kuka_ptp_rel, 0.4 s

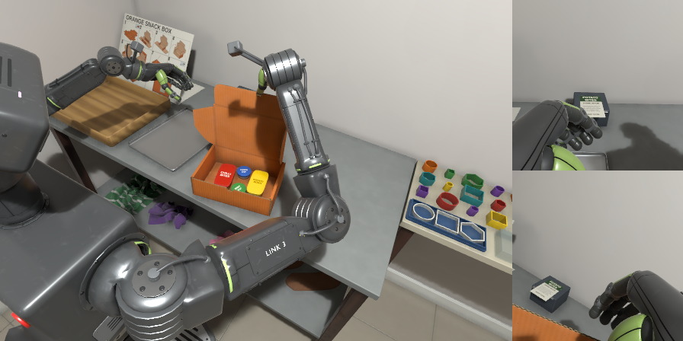R joints 82 31 -42 95 59 -79 44, 588 -86 1184, 24 41 -88, 93 17 33, 29, tips 15 27 124, 21 70 125, 4 71 125, -13 70 122, -27 73 109. L joints 65 54 -46 97 73 -55 59, 599 207 1069, 19 -68 -71, -98 -17 -10, 60, tips 15 -10 124, 21 -84 125, 4 -84 125, -12 -84 122, -28 -87 110. Torso joints 381. Base. Camera -41 -400 1564, 64 32 -70, 49 -87 6

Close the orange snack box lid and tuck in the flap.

R: PTP_REL {A1 0.28, A2 -0.43, A3 -0.33, A4 0.34, A5 -0.80, A6 -0.32, A7 0.73}
R: GRIP(31.6)
L: PTP_REL {A1 -3.54, A2 -1.90, A3 -1.00, A4 -1.97, A5 -2.07, A6 4.13, A7 -1.15}
L: GRIP(59.9)
